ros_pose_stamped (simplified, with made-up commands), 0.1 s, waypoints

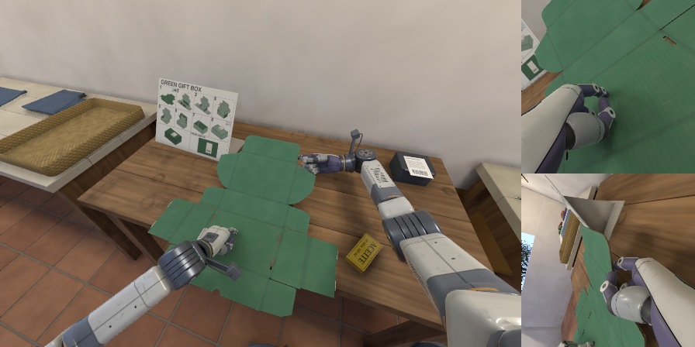R 632 -220 120, -38 92 6, 83 37 -41, 0, tips 33 78 94, 29 112 121, 6 40 64, -10 37 59, -22 38 55. L 410 66 4, 7 -4 -100, -92 37 -8, 0, tips 32 -78 94, 29 -112 121, 6 -41 64, -10 -37 59, -22 -37 55. Base. Head -7 45. Camera 128 -10 603, 71 -9 -70, -12 -99 0
right_pose: {position: {x: 0.6319, y: -0.2201, z: 0.1201}, orientation: {x: -0.492, y: -0.475, z: -0.270, w: 0.677}}
right_gripper: {position: 0.0000}
right_thumb: {thumb_x: 0.0329, thumb_y: 0.0776, thumb_z: 0.0942}
right_index: {index_x: 0.0286, index_y: 0.1118, index_z: 0.1207}
right_middle: {middle_x: 0.0055, middle_y: 0.0404, middle_z: 0.0638}
right_ring: {ring_x: -0.0096, ring_y: 0.0375, ring_z: 0.0588}
right_little: {little_x: -0.0221, little_y: 0.0375, little_z: 0.0548}
left_pose: {position: {x: 0.4098, y: 0.0663, z: 0.0036}, orientation: {x: -0.559, y: 0.828, z: -0.036, w: 0.018}}
left_gripper: {position: 0.0000}
left_thumb: {thumb_x: 0.0324, thumb_y: -0.0784, thumb_z: 0.0941}
left_index: {index_x: 0.0290, index_y: -0.1124, index_z: 0.1206}
left_middle: {middle_x: 0.0056, middle_y: -0.0405, middle_z: 0.0640}
left_ring: {ring_x: -0.0099, ring_y: -0.0375, ring_z: 0.0591}
left_little: {little_x: -0.0220, little_y: -0.0375, little_z: 0.0548}
base: {forward: 0.0000, left: 0.0000, turn_left: 0.000}
head: {pan: -0.125, tilt: 0.781}

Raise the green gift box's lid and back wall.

right_pose: {position: {x: 0.5996, y: -0.2108, z: 0.1645}, orientation: {x: -0.400, y: -0.460, z: -0.250, w: 0.752}}
right_thumb: {thumb_x: 0.0329, thumb_y: 0.0775, thumb_z: 0.0941}
right_index: {index_x: 0.0298, index_y: 0.1088, index_z: 0.1217}
right_middle: {middle_x: 0.0055, middle_y: 0.0404, middle_z: 0.0637}
right_ring: {ring_x: -0.0096, ring_y: 0.0375, ring_z: 0.0587}
right_little: {little_x: -0.0220, little_y: 0.0379, little_z: 0.0546}
left_pose: {position: {x: 0.4081, y: 0.0683, z: -0.0093}, orientation: {x: -0.561, y: 0.828, z: -0.011, w: 0.005}}
left_gripper: {position: 0.0007}
left_thumb: {thumb_x: 0.0323, thumb_y: -0.0785, thumb_z: 0.0939}
left_index: {index_x: 0.0290, index_y: -0.0994, index_z: 0.1246}
left_middle: {middle_x: 0.0056, middle_y: -0.0406, middle_z: 0.0640}
left_ring: {ring_x: -0.0099, ring_y: -0.0377, ring_z: 0.0590}
left_little: {little_x: -0.0212, little_y: -0.0369, little_z: 0.0550}
base: {forward: -0.0002, left: 0.0002, turn_left: 0.000}
head: {pan: -0.124, tilt: 0.769}
